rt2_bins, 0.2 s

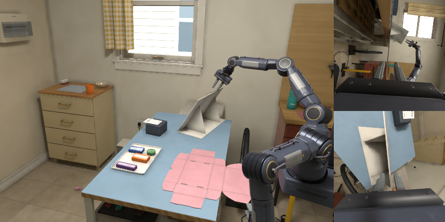R 699 -379 306, 50 -2 -87, 86 -4 50, 26. L 239 359 6, 50 -87 0, 0 0 100, 26. Base. Camera 76 1318 776, 48 -81 -34, -86 -52 1

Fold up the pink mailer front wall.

0 108 146 116 128 141 130 195 128 129 160 129 127 129 194 128 128 128
